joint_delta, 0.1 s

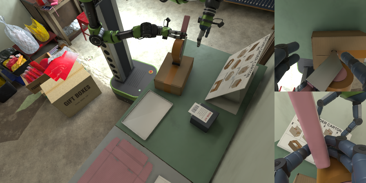R joints -20 -16 119 29 -37 35, 558 -56 278, 100 5 0, 4 -85 52, 16, tips 0 -17 145, 12 14 145, -12 18 146. L joints -20 49 62 41 -96 118, 672 -79 297, -3 -3 -100, -5 -100 3, 71, tips 0 45 145, 12 -44 147, -12 -44 147. Torso joints 666. Base. Camera 824 -874 1007, -38 40 -84, 86 48 -16

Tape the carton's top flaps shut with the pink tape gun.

R433518481417527596485t500529485i500479490m500469484 L500500501500502501501t500500500i500500500m500500500 B500500500
